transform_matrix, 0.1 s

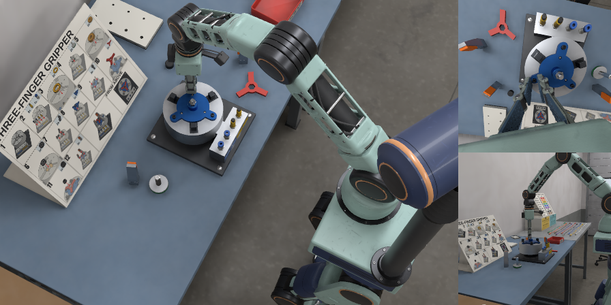R 549 -100 129, 0 0 -100, -43 90 0, 16. Base. Camera 49 682 1849, 17 -35 -92, -89 -47 1
matrix: -0.903 -0.431 -0.001 0.549 -0.431 0.903 0.004 -0.100 0.000 0.004 -1.000 0.129; gripper: 0.016
base: 0.000 0.000 0.000

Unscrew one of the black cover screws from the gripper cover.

matrix: -0.899 -0.437 -0.002 0.549 -0.437 0.899 0.003 -0.100 0.000 0.004 -1.000 0.129; gripper: 0.000
